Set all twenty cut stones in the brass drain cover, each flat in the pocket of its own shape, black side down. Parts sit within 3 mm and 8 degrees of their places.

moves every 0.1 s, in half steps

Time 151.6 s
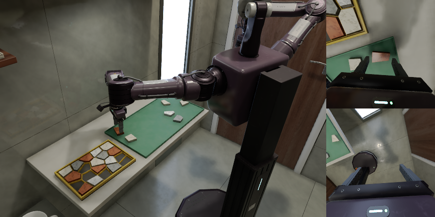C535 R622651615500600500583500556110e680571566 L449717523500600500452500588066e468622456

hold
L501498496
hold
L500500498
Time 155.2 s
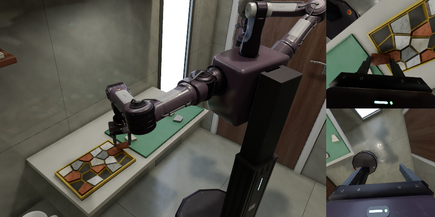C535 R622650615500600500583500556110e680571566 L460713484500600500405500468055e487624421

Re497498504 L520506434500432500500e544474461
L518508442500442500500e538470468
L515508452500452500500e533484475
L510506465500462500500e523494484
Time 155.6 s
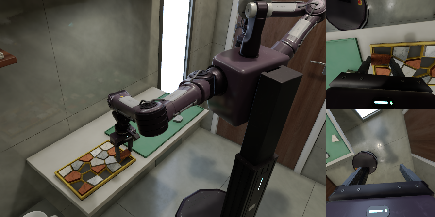C535 R622651615500600500583500556110e679571566 L463715472500600500427499432055e496619413

L509506475500474500500e516496489
L507504485500486500500
L504502491500492500500
L503500496
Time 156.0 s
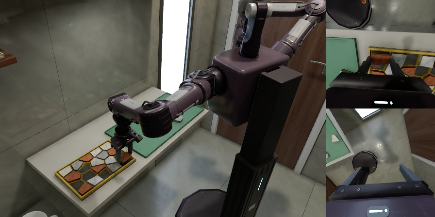C535 R622651615500600500583500556110e679571566 L464716469500600500435500424055e499619411

hold
hold
L502508498
L502516498
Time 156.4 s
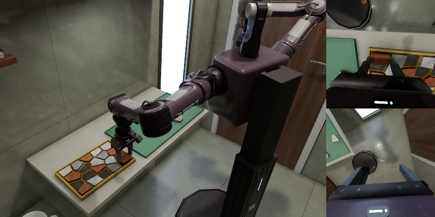C535 R622651615500600500583500556110e679571566 L464718469500600500435500424055e498619411

L502518500
L502514500
L502508498
L502502498500500500510
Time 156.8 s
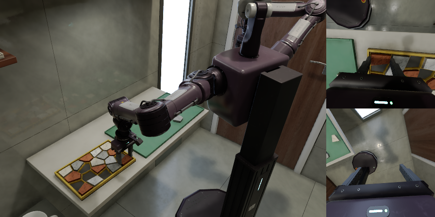C535 R622651615500600500583500556110e679571566 L464721469500600500435500424055e497619412

L502500498500500500509
hold
hold
hold
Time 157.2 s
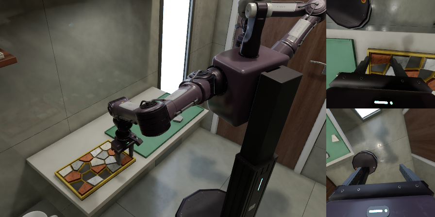C535 R622651615500600500583500556110e679571566 L464721469500600500435500424064e497619412

hold
hold
hold
L502486498
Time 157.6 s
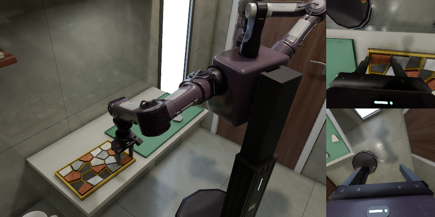C535 R622651615500600500583500556110e679571566 L464721469500600500435500424064e497619412

L502472500
L509472508500508500500
L517480517500516500500
L525486531500528500500
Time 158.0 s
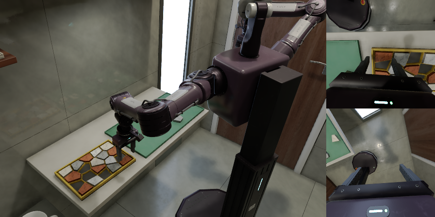C535 R622651615500600500583500556110e679571566 L466715472500600500428500430064e498618412

L535490543500540500500
L545494557500554500500
L553496566500564500500
L558496575500568500500
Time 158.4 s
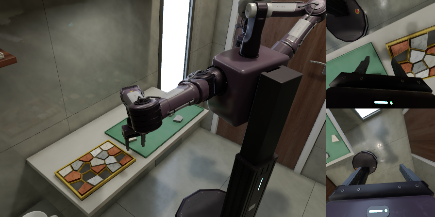C535 R622651615500600500583500556110e679571566 L476714485500600500406500467064e491619417

L561498578500572500500
L563500578500574498500
L561498578500572498500
L561498578500572500500
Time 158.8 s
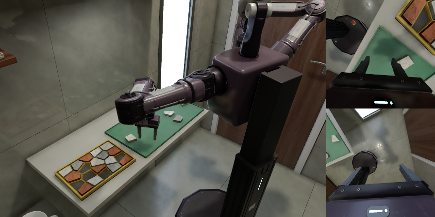C535 R622651615500600500583500556110e679571566 L490714503500600500402500522064e478624432

L562500576500574500500e445524604
L563500576500572500500e451516613
L563498580502572500500e462510623
L563498578502572500500e474492633
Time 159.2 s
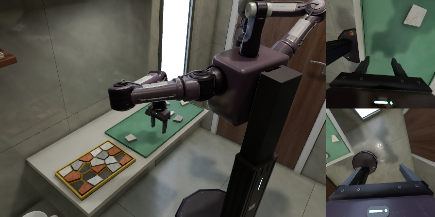C535 R622651615500600500583500556110e680571566 L504714521500600500429500571064e468628457

Re497500504 L563498578500574500500e483466639
Re497500504 L561498578500574500500e499454642
L560500576500572500500e516450639
L558504571500568498500e525464620
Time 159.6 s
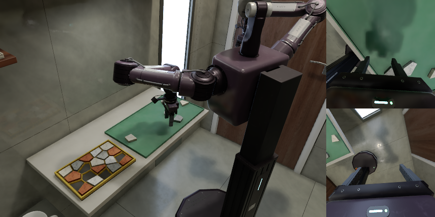C535 R623651616500600500583500556110e680571566 L517715538500600499478501597064e467619488

L555504569500566498500
L548506559502558498500
L540508550502548500500
L530506536502534500500
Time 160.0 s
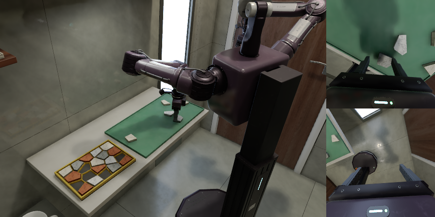C535 R623651616500600500583500556110e680571566 L527716551500600500519501598064e474617507

L522504524500524498500
L512504512500514498500
L505502505502508500500
hold
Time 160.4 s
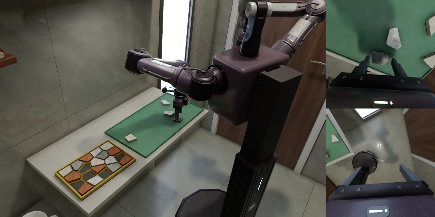C535 R623651615500600500583500556110e680571566 L529717554500600500529500596064e477618512

hold
hold
hold
hold
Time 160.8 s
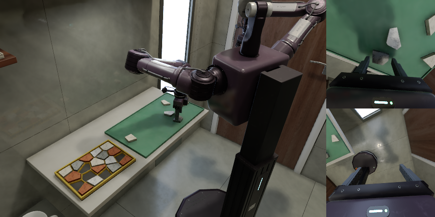C535 R623651616500600500583500556110e680571566 L529717554500600500528500596064e477618512

L498500498
hold
hold
hold
